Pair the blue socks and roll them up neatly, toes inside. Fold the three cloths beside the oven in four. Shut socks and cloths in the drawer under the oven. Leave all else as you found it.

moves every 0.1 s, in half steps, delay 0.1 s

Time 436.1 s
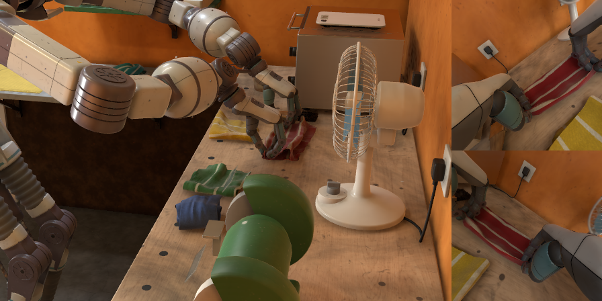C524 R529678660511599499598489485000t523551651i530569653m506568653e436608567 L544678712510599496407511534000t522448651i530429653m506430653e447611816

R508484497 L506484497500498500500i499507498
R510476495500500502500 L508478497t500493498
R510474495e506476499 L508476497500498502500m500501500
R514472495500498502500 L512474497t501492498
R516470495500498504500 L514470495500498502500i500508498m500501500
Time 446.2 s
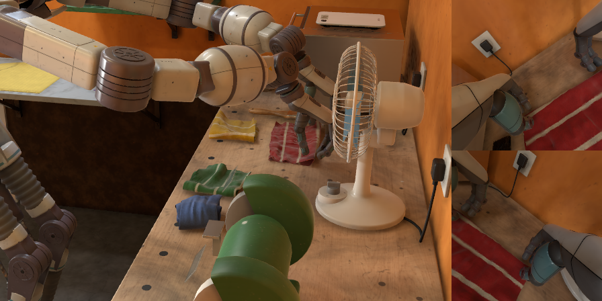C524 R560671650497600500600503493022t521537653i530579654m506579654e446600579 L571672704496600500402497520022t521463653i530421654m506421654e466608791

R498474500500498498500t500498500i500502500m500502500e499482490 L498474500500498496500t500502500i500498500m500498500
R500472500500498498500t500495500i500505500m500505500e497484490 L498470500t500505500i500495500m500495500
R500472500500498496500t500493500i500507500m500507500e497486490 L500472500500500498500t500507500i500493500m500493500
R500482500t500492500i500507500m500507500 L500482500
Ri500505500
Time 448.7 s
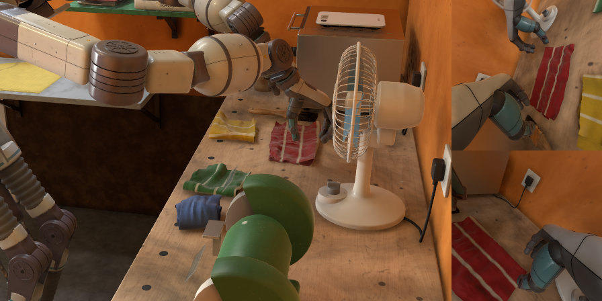C524 R557662651500600500599500510056t521520653i530596654m506596654e443595573 L542655715524589539427491567040t521472653i530412654m506412654e455594813

R489492509500482500500t500499500i500501500m500501500 L445492519522522496500
R489492511502482500500t500496500i500504500m500504500 L444496521522522496500
R489492513502482502500t500499500i500501500m500501500 L442496521522524496500
R489492513500482500500t500496500i500504500m500504500 L440498521522524496500
R489492513500480500500t500499500i500501500m500501500 L440500521522524496500
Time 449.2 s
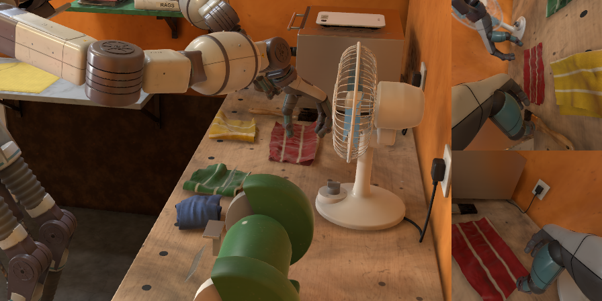C524 R554660655500600500596500527062t521517653i530599654m506600654e442594571 L527653721539578549443479579040t521472653i530412654m506412654e449591821

R489492515500478500500t500496500i500504500m500504500 L440502523524524496500e476486528
R491492517500478500500t500499500i500501500m500501500 L438504525524524496500e476486526
R492494519502478500500t500496500i500504500m500504500e502492502 L438506523524524496500e476490524
R492496521502478502500t500499500i500501500m500501500e502494504 L436512526524524496500
R494492521500478500500t501496500i500504500m500504500 L438512525526524496500
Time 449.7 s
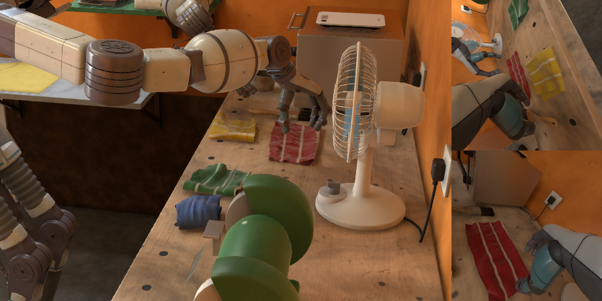C524 R551658659501600500589499546071t521513653i530604654m506604654e442593571 L511653728554565554461463584040t521472653i530412654m506412654e441588829

R494498523500478500500t501499500i500501500m500501500 L438518527526524498500
R496498522500476500500t500496500i500504500m500504500 L440518527524524496500
R498498522500476500500t500495500i500505500m500505500 L440522527524524496500
R498500524502476500500t500495500 L442526527526524496500
R498502524502476502500 L444530527526524496500e475502518
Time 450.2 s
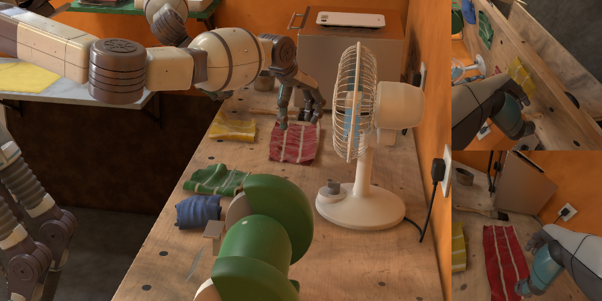C524 R550657665501600500576499564081t521508653i530609655m505609654e444595574 L495658735570549552479444580040t521472653i530412654m506412654e433590835

R498506522500476502500 L448534526524522496500
R500504522500476500500 L452536526524522496500
R502506524500476500500 L456542526524522498500
R504508522500478500500 L460546525524522498500
R502510522502478500500 L466548525524522496500
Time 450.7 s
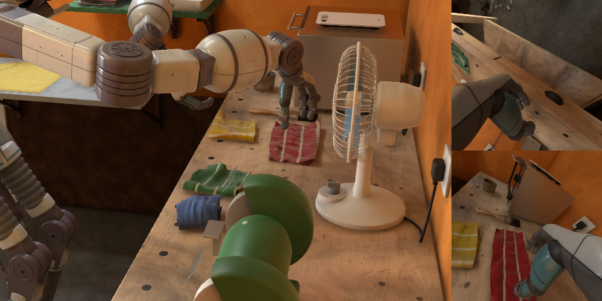C524 R550658671500600501560499580084t521506653i530610654m505611654e447599581 L482667742582535545493428569040t521472653i530412654m506412654e426592839

R502512520502478500500e510510525 L470550525524522496500
R503512516500478500500 L476550522524522496500
R503512516500478500500 L482550520524522496500
R503516514500478500500 L485552517522522498500e498512498
R503516514500480500500 L489552515522520498500e504510498
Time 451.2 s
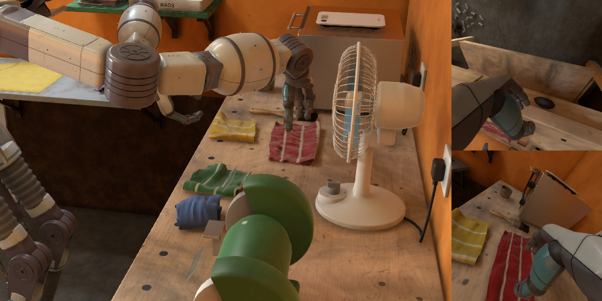C524 R550661676500600501541499591084t521506653i530610654m505611654e450602589 L476680748591523533503414551040t521472653i530412654m506412654e423597841

R503516512500482500500 L493550517522518498500e504512496
R503514510500482500500 L495548514520518498500
R501516508500482500500 L499546512520520498500
R501516508500482500500 L501544510520518498500
R503516506500484500500 L503542510520518498500
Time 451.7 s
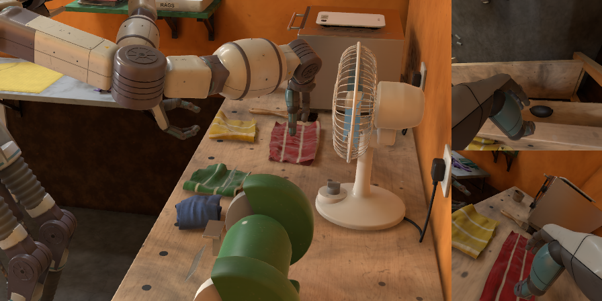C524 R551666679500600502524498597084t521506653i530610654m505611654e452605597 L475693751597515520508405532040t521472653i530412654m506412654e424601839

R502514504500488500500 L507538509520516496500
R500514502500492500500 L507534507518516496500
R500512500498498500500 L505532508518516498500e496518498
R500512502 L507530507518514498500e494518501
R500510502 L506528505516514499500e502512496
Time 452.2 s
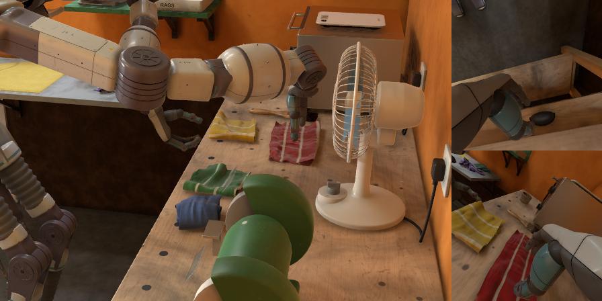C524 R551670680500600501517499599084t521506653i530610654m505611654e453607600 L477703753599510507509401513040t521472653i530412654m506412654e424605838

R500508500 L506524505516514499500e507506493
R500508500 L504522506514512499500e507504493
R500506500 L504512502508508499500
hold
L498500500
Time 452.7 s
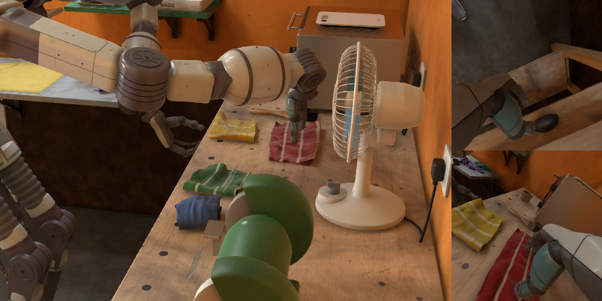C524 R551671680500600501517499599084t521506653i530610654m505611654e453608601 L478708753600508498508400500040t521472653i530412654m506412654e426606836

hold
Lt501500500i500499500
Lt519494501i501486501m500494502
Lt550470491i502459496m500472505
Lt562445472i505436483m500432495
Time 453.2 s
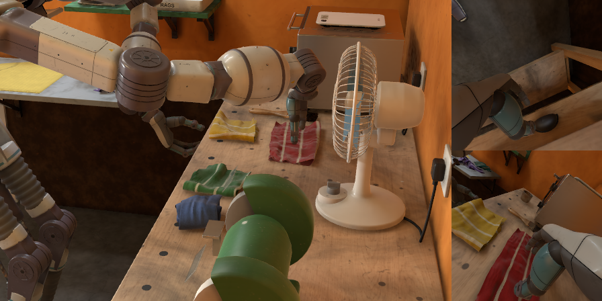C524 R551672680500600501517499599084t521506653i530610654m505611654e453608601 L478708753600509498509400501046t546463653i531393655m506401658e426606836

Lt542428453i506433468m500419477
Lt500429447i505455471m501438470
Lt489456464i502481484m501475483
Lt487481485i501496496m500489490
Lt494495497i500508506m500499499
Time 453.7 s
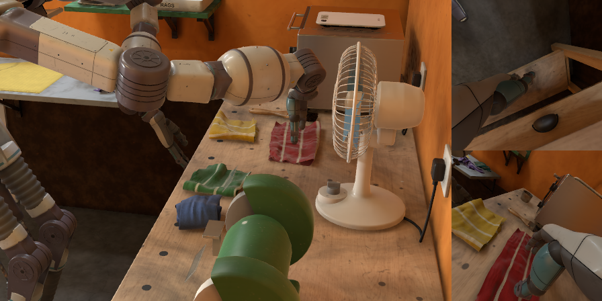C524 R551672680500600501517499599084t521506653i530610654m505611654e453608601 L478708753600509498509400501035t580376593i537325623m506317633e426606836

Lt499501503i498536517m500521512
Lt504505505i496560512m500555517
Lt506507505i497556500m500566505
Lt506505502i499535490m500550493
hold
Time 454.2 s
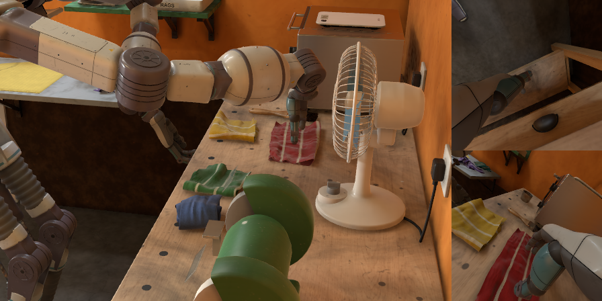C524 R551671680500600501517499599084t521506653i530610654m505611654e453608601 L478708753600509498509400501000t581380597i533391635m506380644e426606836

Lt502502501i500504497m500509496
hold
Lt500501501
R500504500 L504502502500502500500
R500510500 L508504505498504498500
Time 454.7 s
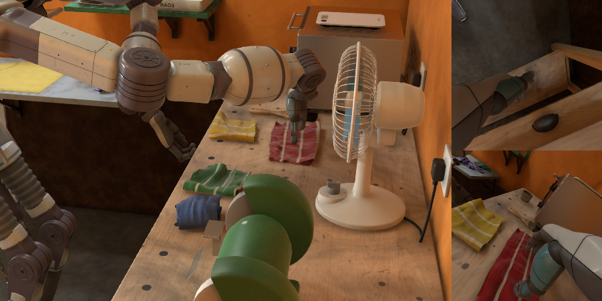C524 R551672680500600501517499599084t521506653i530610654m505611654e453608601 L478708753600509498509400501000t583382598i533399630m506395638e425606836

R500516500 L513504509498508496500
R500520500 L515504509498510496500
R500520500 L517504509498510496500
R500520500 L517504509496512496500e477494516
R500516500 L521504510496514494500e471496518
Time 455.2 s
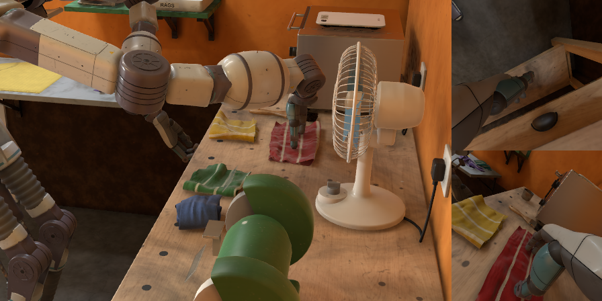C524 R551676680500600501517499599084t521506653i530610654m505611654e452611602 L482709755599505490505400503000t583382598i533399630m506395638e422604839

R500512500t500502500i500498500m500498500 L521504512496514494500e473494516
R500506500t500504500m500499500 L525502510496514494500e479492514
R500506500t500509500i499494500m500497500 L527504510496516494500e485492509
Rt501515500i499491500m500496500 L527506508496516494500
Rt501517500i500491500m501494500 L529504508493516493500
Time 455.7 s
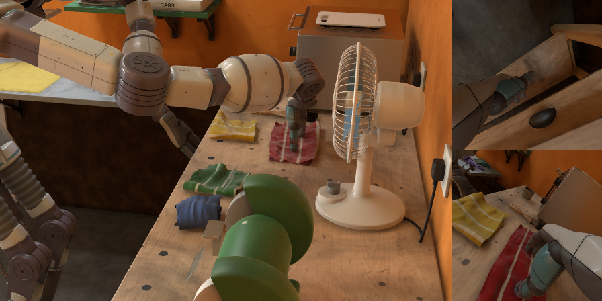C524 R551678680500600501517499599077t521510653i530606654m505609654e452611603 L488709757597499477500400507000t583382598i533399630m506395638e417602843

Rt501515500i500491500m500493500 L529504508493518493500
Rt501513499i500492500m500492500 L531502507496518494500
Rt501510499i500493500m500493500 L529502506496516494500
Ri500495499m500493499 L528502504496516494500
Rt500503500m500494500 L528502504496516494500
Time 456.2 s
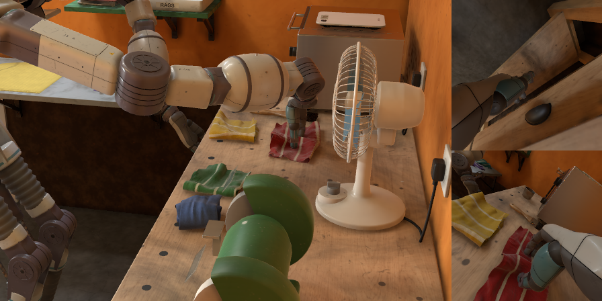C524 R551678680500600501517499599047t522528652i530593654m506598654e452611603 L496710758592491462495401513000t583382598i533399630m506395638e415602844

Rt500501500i500498500 L526500502496514496500
Rt500499500i500500501 L522500500498510496500
Rt499495501i500502501 L522500500500506498500
Rm500498500 L520500498
Rt499498501i500499500 L518498498500502500500
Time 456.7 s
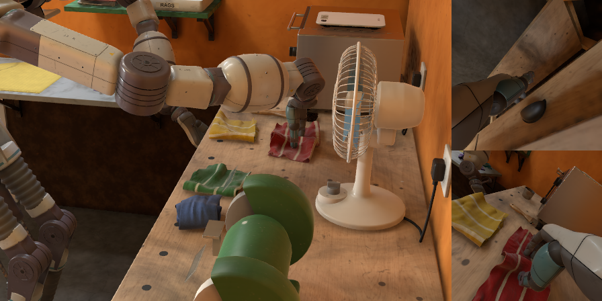C524 R551678680500600501517499599045t522527653i530591655m506593654e452611603 L502709758588486454493402516000t583382598i533399630m506395638e415602844

Rt500498500i500499500m500501500 L514498497
Rt500504500i500496500m500499500 L512500499
Rt500509499i500493499m500497500 L508500499
Rt501513498i500491498m500495499
Rt501510498
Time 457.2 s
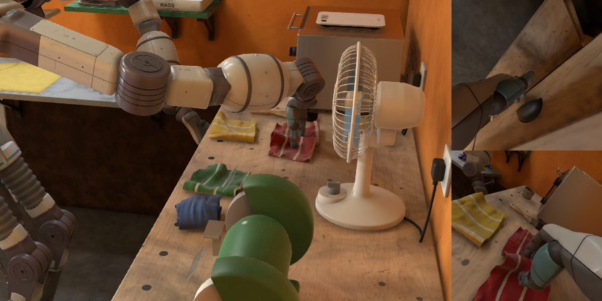C524 R551678680500600501517499599036t522532652i530586654m506591654e452611603 L505709757587486453493402516000t583382598i533399630m506395638e416602843

Rt500503500i500498500m500497500
Rt500498501i500501501
Rt499497501m500500501
Rm500499501
Rt499497501m500499500
Rt500497501 L504500500
Rt499495501i500502501 L506500499
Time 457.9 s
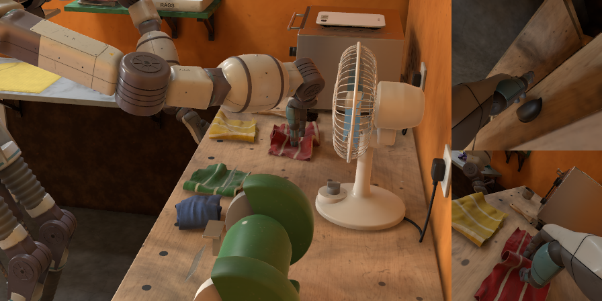C524 R551678680500600501517499599028t522536652i530583654m506586654e452611603 L505709757587486453493402516000t583382598i533399630m506395638e416602843

R502504498t499496501m500501500 L508500501
Rt500500501i500499500m500499500 L510500501
R500504498t500506499i500496499m500498500 L510498501
Rt501511497i500492498m500495499 L508498499
Rt501511497i500492498m500495499 L508496499
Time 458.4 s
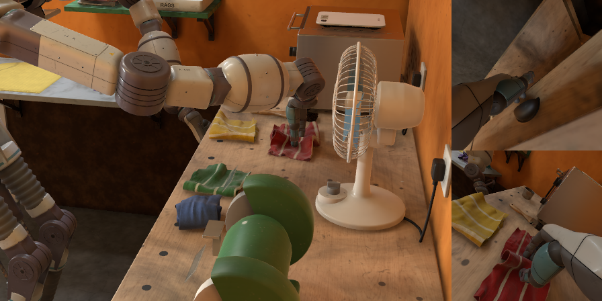C524 R551678680500600501517499599025t522538652i529581654m506585654e452611603 L507709757587486453493402516000t583382598i533399630m506395638e416602843

Rt501508498 L508492501e506492499
Rm500498500 L504488502
Rt500503500i500498500m500498500 L502486500
Rt500503500i500497500 L502488500
R500500500t500503500m500498500 L502488500
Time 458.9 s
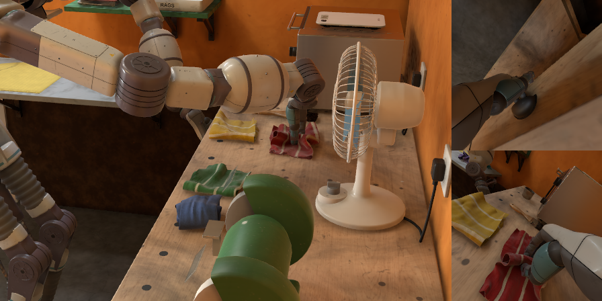C524 R551678680500600501517499599009t523548650i529575653m506580653e452611602 L509706758587486454493402516000t583382598i533399630m506395638e416600843

Rt500504499i500496499m500497500 L500488500
Ri500496499 L500488500
Rt500504499i500496499m500497500 L500490500
Ri500496499 L498492500
L498492500
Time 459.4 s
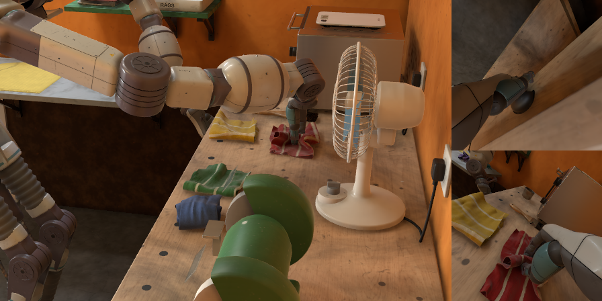C524 R551678680500600501517499599006t523549650i530574653m506577653e452611602 L509703758587486453493402516000t583382598i533399630m506395638e415599844

Rt500505499i500495499 L498494500m501501499
Rm500498500 L498496500
hold
Rt500506498i500494498m500498499
Rm500498499 L496500502
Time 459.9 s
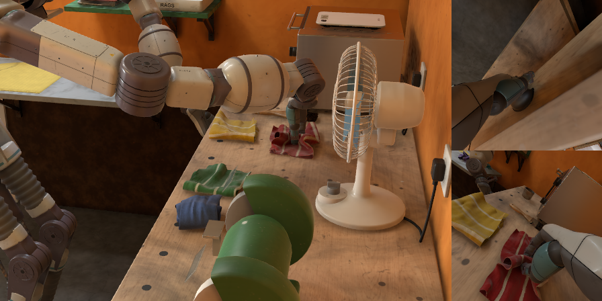C524 R551678680500600501517499599004t523549651i530573653m506575653e452611602 L509702757587486454492402516000t583382598i533399630m507394637e415598845

Li499501499m499501499
Lm499502499
hold
R500496500e502490500
R500488500
R500480500 L494500501i500501500
R498478500 L492500503
R500470500498500500500 L492500503
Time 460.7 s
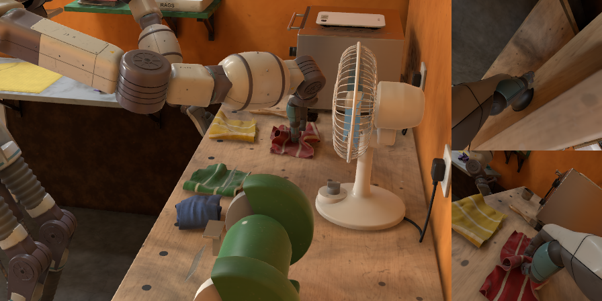C524 R551675680500600501517499599004t523549651i530573653m506575653e453609601 L509701757587485454492402516000t583382598i533400630m507395637e415598845

R500466502 L490500503500500502500m500502500
R498464502 L488500503i501501500
R496464502 L488500503
R496462502498502500500 L488500503m499503499
R494460503e505474490 L486500503
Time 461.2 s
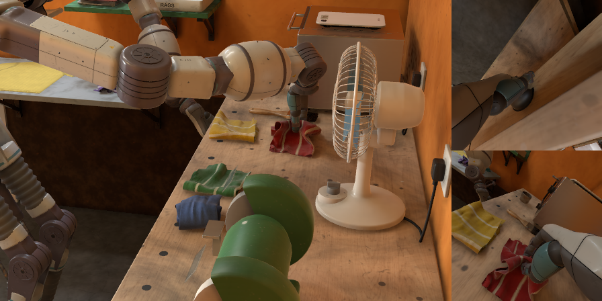C524 R551666680500600500517500599004t523549651i530573653m506575653e453604600 L508701757587485454491402516000t583382598i534399630m507394638e414598845

R494458503 L486500503
R492458503498500500500 L484500503i499501499m499504498
R492460503 L482500504
R492460503 L482500504
R488464503498502502500 L480500504m499505498
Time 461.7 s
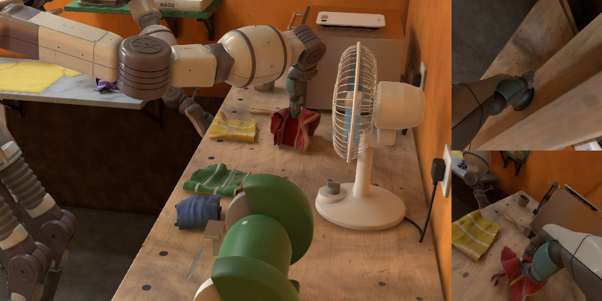C524 R550655681500600498518502598004t523549651i530573653m506575653e454598597 L508701758587484454490402516000t583382598i533399630m507393638e414599845

R486466505 L480500504
R487466507 L480500504
R488468505e501480492 L478500506i499503498m499506497
R488472503
R488476503498500500500 L478500504
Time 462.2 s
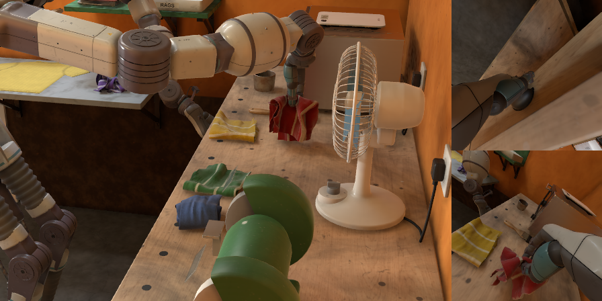C524 R548647682499600497519503598004t523549651i530573653m506575653e454594595 L507701758587483454489402516000t583382598i533399630m507394638e414599845

R490484501
hold
R496498500
hold
Lm499505498
